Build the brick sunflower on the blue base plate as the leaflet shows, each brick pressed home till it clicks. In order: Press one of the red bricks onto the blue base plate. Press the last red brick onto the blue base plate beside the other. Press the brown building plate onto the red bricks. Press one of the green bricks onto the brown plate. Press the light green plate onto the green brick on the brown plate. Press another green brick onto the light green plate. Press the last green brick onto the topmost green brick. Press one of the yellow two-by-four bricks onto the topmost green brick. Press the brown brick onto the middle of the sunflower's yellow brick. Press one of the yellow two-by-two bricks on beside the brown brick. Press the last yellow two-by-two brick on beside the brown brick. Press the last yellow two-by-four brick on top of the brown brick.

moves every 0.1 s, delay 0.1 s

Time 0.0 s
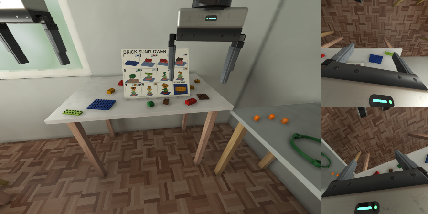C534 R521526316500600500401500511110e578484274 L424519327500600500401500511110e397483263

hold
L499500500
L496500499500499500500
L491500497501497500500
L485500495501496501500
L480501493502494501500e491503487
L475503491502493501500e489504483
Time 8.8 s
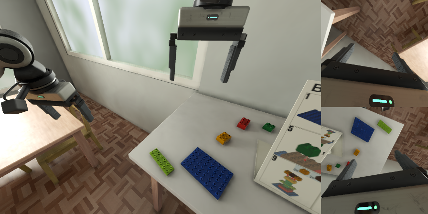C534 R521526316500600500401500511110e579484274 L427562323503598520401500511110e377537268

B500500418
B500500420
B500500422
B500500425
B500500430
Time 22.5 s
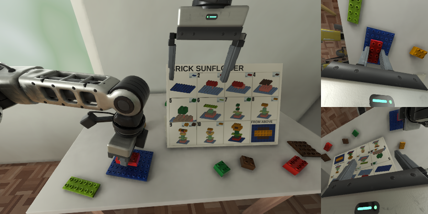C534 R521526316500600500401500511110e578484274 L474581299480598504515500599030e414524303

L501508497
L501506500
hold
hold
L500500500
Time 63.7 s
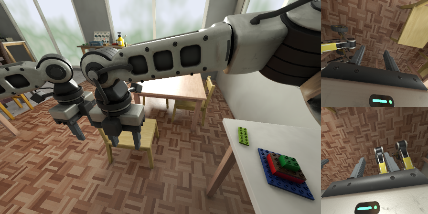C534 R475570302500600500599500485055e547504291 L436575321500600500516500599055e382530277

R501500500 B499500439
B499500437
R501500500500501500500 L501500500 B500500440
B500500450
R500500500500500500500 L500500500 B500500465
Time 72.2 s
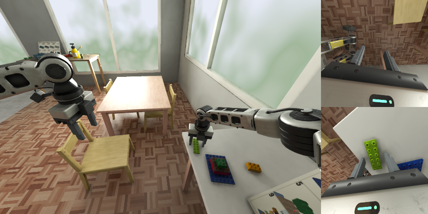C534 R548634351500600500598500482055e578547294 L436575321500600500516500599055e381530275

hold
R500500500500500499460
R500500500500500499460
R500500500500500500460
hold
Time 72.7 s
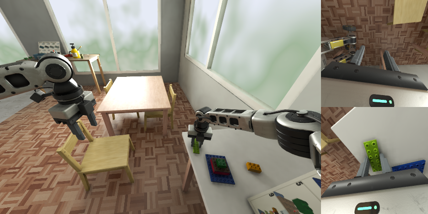C534 R548635351500600500598500482030e578547294 L436575321500600500516500599055e381529275

hold
hold
R500499500e498495501
R500491500e501491501
R501482498 L500500500
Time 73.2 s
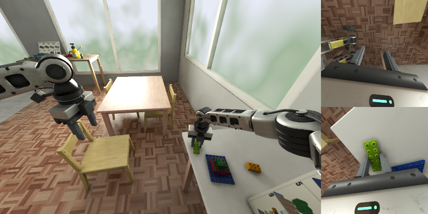C534 R548634351500600500598500482030e578546294 L436576321500600500516500599055e381530275

R506474490
R512470481500499500500
R517470472499498500500
R520474467499498500500
R522479464
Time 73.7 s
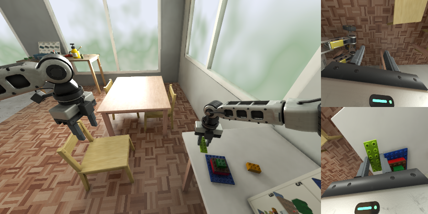C534 R554621342500600500599500484030e590536290 L436575321500600500516500599055e381530275

R522483463499498500500
R520486465
R518490470
R515500477499499500500
R511508483
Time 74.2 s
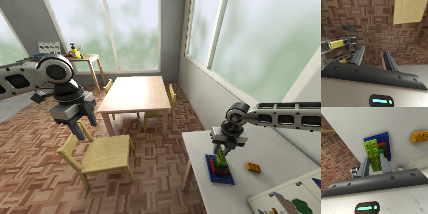C534 R565613324500600500599500486030e608527277 L436575321500600500516500599055e381530275

R506511490
R503510495e501501499
R501509498
R500506500
hold
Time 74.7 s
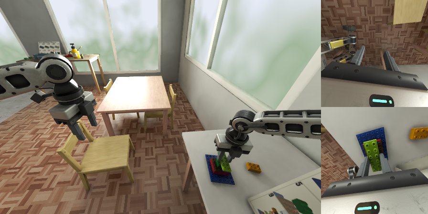C534 R567618320500600499599500486030e610528274 L436575321500600500516500599055e381530275

R500501500
hold
hold
R499505500500499500500
R499510501500498500500
R500510501
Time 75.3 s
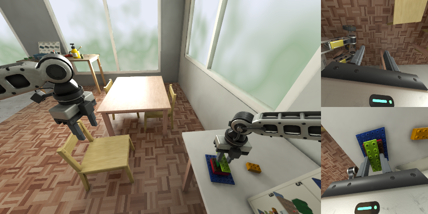C534 R567620320500600499599500487030e610529274 L436575321500600500516500599055e381530275

R500507501
R500509500
R500512500
R500511500
hold
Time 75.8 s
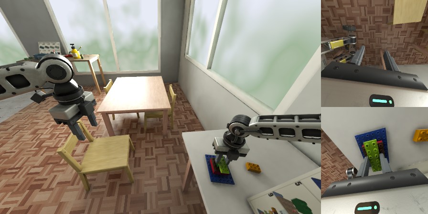C534 R567623321500600500599499488030e609531276 L436575321500600501516499599055e381530276

R500507500
R500503500
R500502500
hold
hold
hold
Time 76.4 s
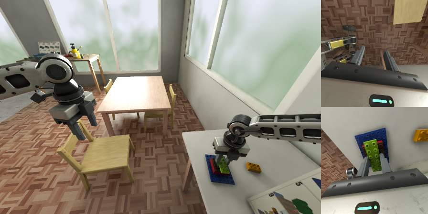C534 R567622321500600500599500488030e609531275 L436575321500600500516500599055e381530275

R500502500500500500526
hold
R500501500
hold
hold
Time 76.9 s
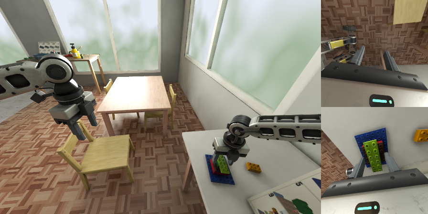C534 R567623320500600499599499488056e609531275 L436575321500600500516500599055e381530275

R500499500
R500496500
R501486500
R506477500
R522475499500501500500
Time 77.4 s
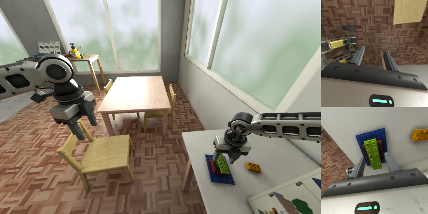C534 R568617320500600500599499488056e611529273 L436575321500600500516500599055e381530275

R538477498e519489474
R548485498500502500500e520494471
R552493498500503500500
R554498497500503500500e517509472
R554499495500502500500e515511473
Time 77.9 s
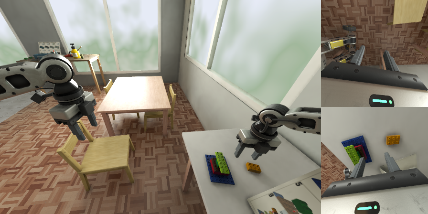C534 R593610319500600500599500484056e621528259 L436575321500600500516500599055e381530275

R554500491500502500500e513508473
R553500488500503500500e510503476
R551500485500503500500e509504476
R550500481500503499500e509506472
R548501476500503499500e508506471
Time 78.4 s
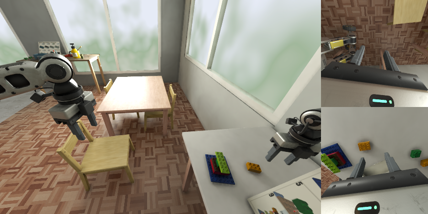C534 R621610312500600500598500479056e627531244 L436575321500600500516500599055e381530275

R546501473500503500500e506503471
R545501470500503500500
R543503468500503500500
R541510468500503500500
R539517470500502499500
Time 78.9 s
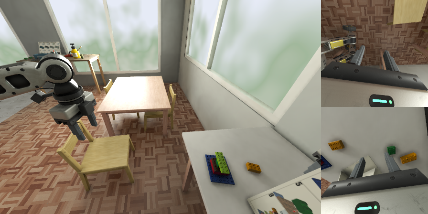C534 R643611298499600500597501474056e629533232 L436575321500600500516500599055e381530275

R531525477500502499500
R521530484
R511528492
R504522498
R500512500
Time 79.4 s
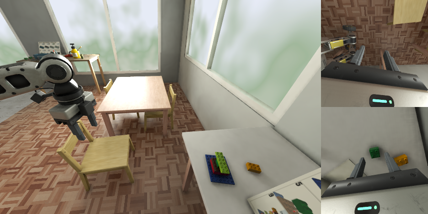C534 R655625288500600500596500472056e629536229 L436575321500600500516500599055e381530275

R499505500
R500501500
hold
hold
hold
R500507500500501500500
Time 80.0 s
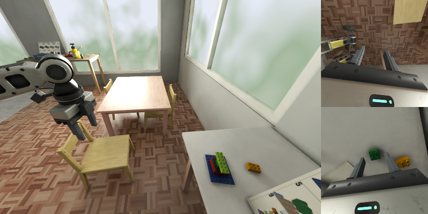C534 R655627288500600500596500472056e629537231 L436575321500600500516500599055e381530275

R501514499
R501516499
R500514500500500500460e498507504
R500509500500500500460
R500504500500500500460
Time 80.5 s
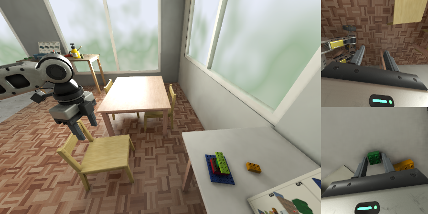C534 R656633288500600500596500471030e629539234 L436575321500600500516500599055e381530275

hold
R500500500
R499491501
R496481505
R488473516
R479472528500499500500
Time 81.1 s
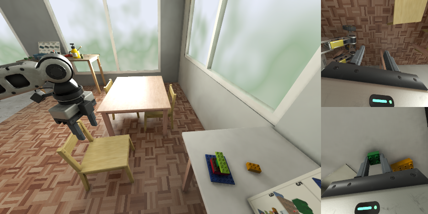C534 R654628290500600500596500471030e629537232 L436575321500600500516500599055e381530275

R472477537500498500500
R468483542500497500500
R466488543499497500500
R466491543500497500500
R464492541500497500500
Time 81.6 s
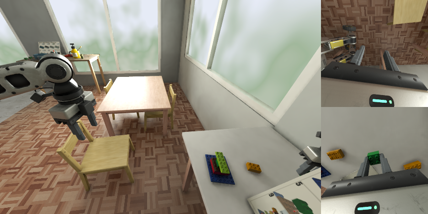C534 R640618308500600500597500475030e627536243 L436575321500600500516500599055e381530275

R461491537500497500500e488495533
R456490530500497500500e489494528
R452491523501497501500e489494522
R449491514501497501500
R447491506500497500500
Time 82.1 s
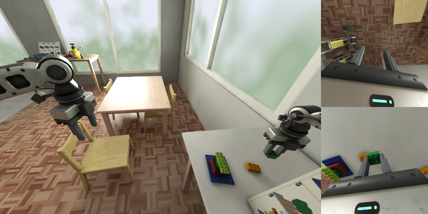C534 R618614326500600500598500480030e621534259 L436576321500600500516500599055e381530275

R446491498500497500500
R446491493
R447493490500498501500
R448494489499497500500e492493512
R452498490499497500500e489493516
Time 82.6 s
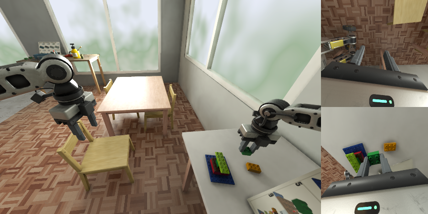C534 R586609325500600501599500485030e617530265 L436576321500600500516500599055e381530275

R458503491
R469511493500499501500
R478517495
R487517497
R494512498
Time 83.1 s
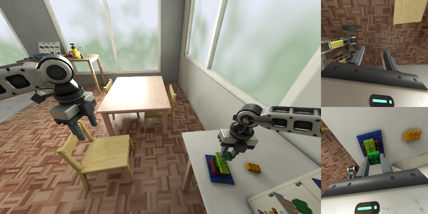C534 R569613321500600500599500488030e613531271 L436576321500600500516500599055e381530275

R498508499
R500505500
R500503501
R500502500
hold
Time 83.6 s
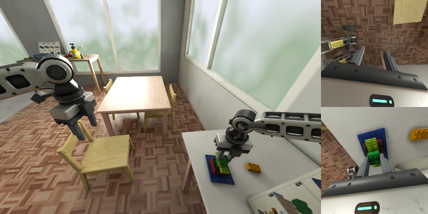C534 R567617321500600500599500488030e612533272 L436576321500600500516500599055e381530275

hold
hold
R501503500
R501507500
R500510500
R500511500
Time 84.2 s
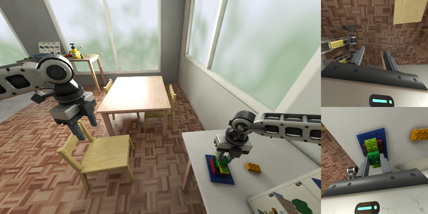C534 R567619321500600500599501488030e612534273 L436576321500600500516500599055e381530275

R500509500
hold
R500506500
R500503499
R500502500
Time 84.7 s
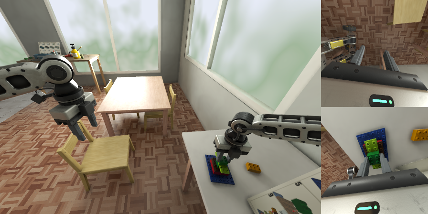C534 R567619321500600500599500488030e612534273 L436576321500600500516500599055e381530275

hold
R500502500
hold
R500502500500500500526
hold
hold
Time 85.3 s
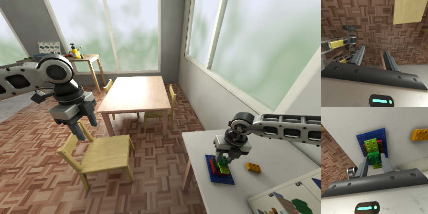C534 R567620320500600500599500488051e612534273 L436576321500600500516500599055e381530275

hold
R500499500
R500498500
R500495500
R501486500
R505477499
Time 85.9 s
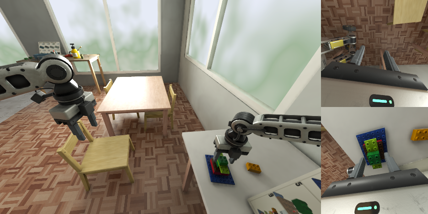C534 R567619320500600500599500488056e612534272 L436576321500600500516500599055e381530275

R519474495
R535478491499500500500
R547488489e519493469
R552498489498500500500
R554502492498499500500
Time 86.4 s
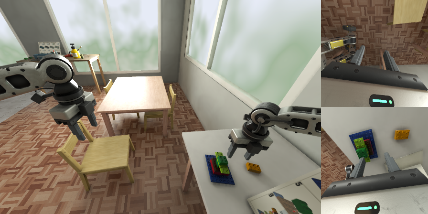C534 R580608317500600500599500488056e619529262 L436575321500600500516500599055e381530275

R554503494498499500500
R554503497497499500500
R554503498
R553503492498499500500
R551504483498499500500
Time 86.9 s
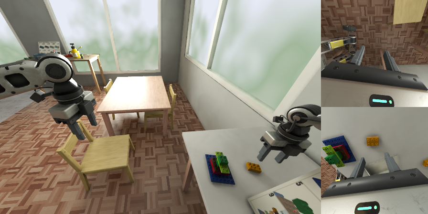C534 R613609314499600495599500489056e626532248 L436575321500600500516500599055e381529275

R545504473498499500500
R539504464498499500500
R533503458498500499500
R529503454498500499500
R527504452498499500500
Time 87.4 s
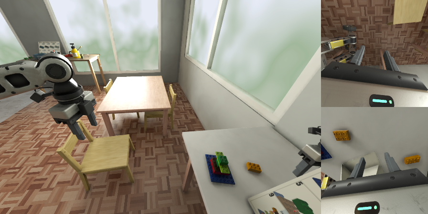C534 R635611296499600491600500491056e629535230 L436575321500600500516500599055e381529275

R525504452498499500500
R524504451497499500500
R524504451
R525504451498499500500
R525503451498499500500e492508467
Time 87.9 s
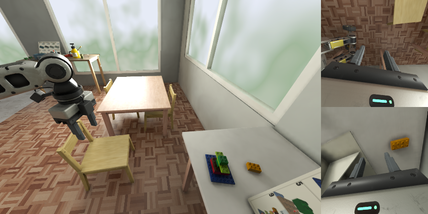C534 R647613272499599488600500492056e629537213 L436575321500600500516500599055e381529275

R525503451497500500500e491508469
R524504452497500501500e491507474
R525504451497499500500
R525504451498499500500
R525504451498499500500
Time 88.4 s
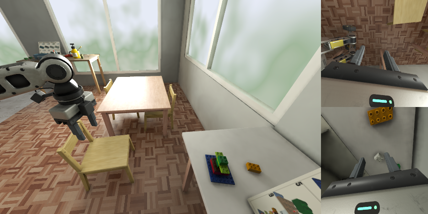C534 R662615243499599483600500494056e623541194 L436575321500600500516500599055e381530275

R525504451498499500500e492503484
R525506452e493503487
R524508453498500500500e494503491
R521512458
R517516466
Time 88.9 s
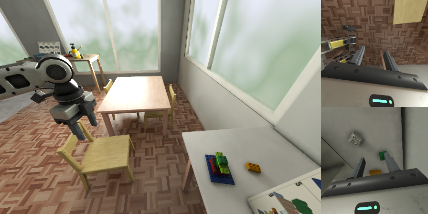C534 R674618220498598480600501495056e620542189 L436575321500600500516500599055e381530275

R512518478499499499500
R506517490
R502511497
hold
R500501500
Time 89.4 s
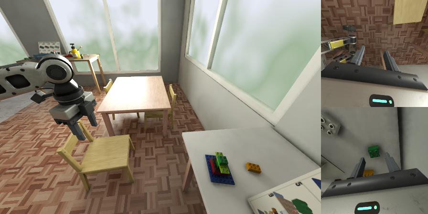C534 R679626209499598479600500495056e621544190 L436576321500600500516500599055e381530275

hold
hold
R500500501
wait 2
R500507500500501500500
R500513499
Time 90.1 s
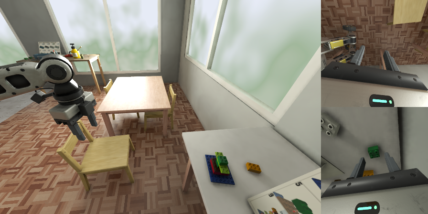C534 R679627209499598479600500495056e621544191 L436576321500600500516500599055e381530275

R500515500e502509505
R500514499500500500460
R500509500500500500460
R500503500500500500460
R500501500500500500490
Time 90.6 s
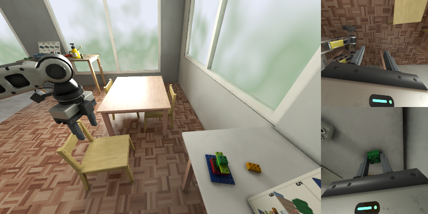C534 R679633209499598479600500494030e622547193 L436575321500600500516500599055e381530275

R500500500500500500490
R499491502500500500490
R498481505
R492474517
R486473532
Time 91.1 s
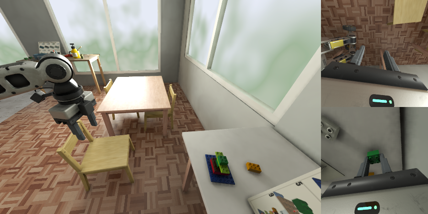C534 R679627211499598479600500494030e621545192 L436575321500600500516500599055e381530275

R481478542e502493502
R479485547500501500500e504498508
R478489549e507499514
R478492550e508497518
R478493550e509497522
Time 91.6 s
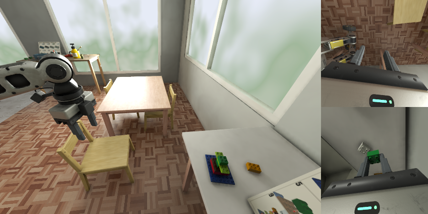C534 R668618235499598479600499494030e623541194 L436575321500600500516500599055e381529275

R478493550500501501500
R478493550
R478494550
R478494550
R478493549501501500500
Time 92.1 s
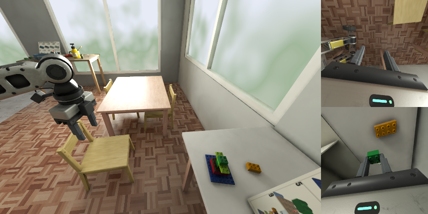C534 R655614264499598479600500493030e629538213 L436575321500600500516500599055e381530275

R479493549
R478493550
R477493549
R475493547500501500500e496491543 Le501500500
R470492544
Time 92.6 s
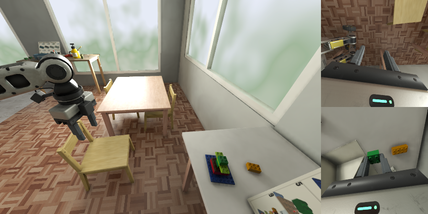C534 R642611291498598479600500491030e629534235 L436575321500600500516500599055e381529275

R464491539
R456493530
R452493523500501500500
R448494513
R446495506
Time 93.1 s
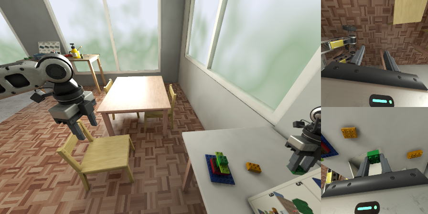C534 R621607305499598479599499490030e626531247 L436575321500600500516500599055e381529275

R446495501
R446494500500501501500e495493512
R446494503e492492518
R447494508e488493525
R450494514500501500500
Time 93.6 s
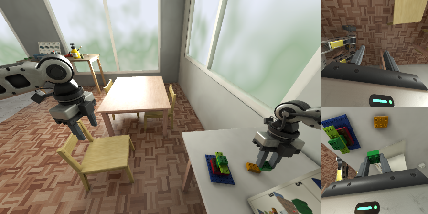C534 R592604307498598479599500489030e623528255 L436575321500600500516500599055e381529275

R453495518
R460498521
R467503522
R477512519
R485519514
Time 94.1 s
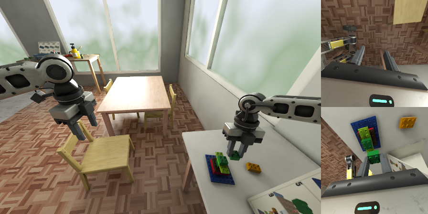C534 R570604317498598479599500488030e612527271 L436575321500600500516500599055e381529275

R493518507
R497513503
R499508501
R500506501
hold
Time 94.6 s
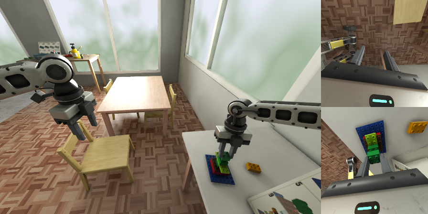C534 R567611320498598479599500488030e608531277 L436575321500600500516500599055e381529275

R501501500
R500500499
hold
R500500500
hold
R500501500
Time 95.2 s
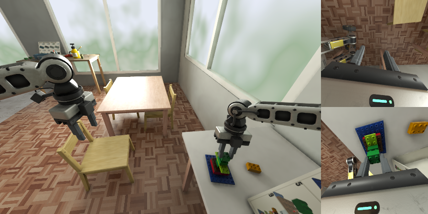C534 R567612320498598480599500488030e608532277 L436575321500600500516500599055e381529275

R500504499
R500507499
R500510499
R500511500
R500512500
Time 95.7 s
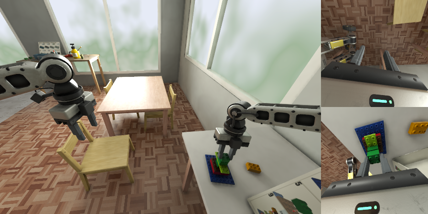C534 R567613320498598480599500488030e608533277 L436575321500600501516499599055e381530275

hold
R500509500
R500506500
hold
hold
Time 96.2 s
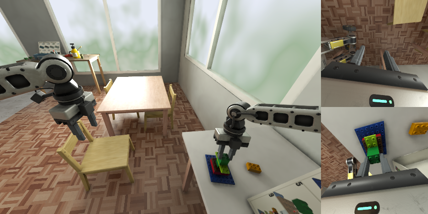C534 R567614320498598479599500488030e608533277 L436575321500600500516500599055e381529275

hold
hold
R500501500500500500525
Re498497502
hold
hold
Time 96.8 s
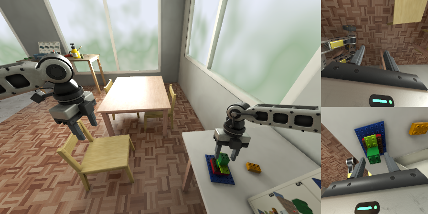C534 R567614320498598479599500488055e607532277 L436575321500600500516500599055e381529275

hold
R500499500
R500496500
R502486500
R507477500500500500533
R523477500
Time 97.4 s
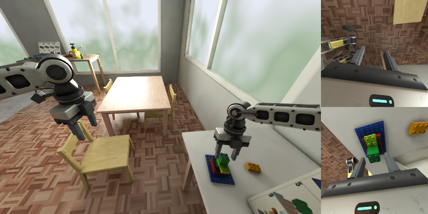C534 R568610320498598480599500488058e609530276 L436576321500600500516500599055e381529275

R540483500501500500500
R551492501502500500500
R554500501502499500500
R555505501502499499500
R555507501503499499500
